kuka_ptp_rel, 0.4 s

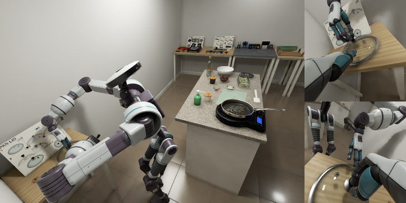R joints 118 46 -112 89 133 -68 -90, 677 -196 944, -1 -2 -100, -47 88 -2, 31, tips 19 30 153, 34 82 154, 9 81 154. L joints 114 27 -122 129 27 -68 102, 528 -58 860, 3 -2 -100, -93 37 -4, 35, tips 72 -128 91, 37 -177 119, 6 -190 125. Torso joints 480. Base. Camera 161 873 1861, -21 -82 -54, -95 31 -10

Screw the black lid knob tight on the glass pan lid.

R: PTP_REL {A1 7.57, A2 6.19, A3 -9.67, A4 12.15, A5 -10.87, A6 26.25, A7 37.97}
R: GRIP(16.9)
R: SET_thumb({thumb_x 1.5, thumb_y 0.8, thumb_z 0.1})
L: PTP_REL {A1 0.03, A2 0.03, A3 0.00, A4 -0.01, A5 0.02, A6 0.05, A7 -0.02}
L: GRIP(31.9)
L: SET_index({index_x 0.5, index_y 1.3, index_z 1.5})
L: SET_middle({middle_x 0.1, middle_y 1.1, middle_z 1.1})
